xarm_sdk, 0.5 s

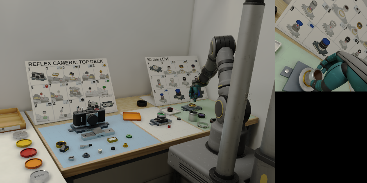R 516 -278 63, 1 1 -100, 95 -31 0, 27, tips 13 19 104, 18 59 105, 3 59 105. Base. Camera -487 790 499, 80 -54 -28, -55 -84 6
arm.set_servo_cartesian([515.7, -277.7, 63.0, 179.8, -0.5, 71.7])
arm.set_gripper_position(287)
arm.move_thumb(12.9, 18.9, 104.3)
arm.move_index(18.0, 58.8, 105.0)
arm.move_middle(2.8, 58.6, 105.0)
base.move(0.0, 0.0, 0.0)

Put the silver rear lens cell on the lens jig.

arm.set_servo_cartesian([516.4, -277.1, 56.5, 179.8, -0.5, 71.7])
arm.set_gripper_position(129)
arm.move_thumb(13.9, 34.9, 100.2)
arm.move_index(17.0, 48.5, 102.1)
arm.move_middle(3.2, 52.4, 103.1)
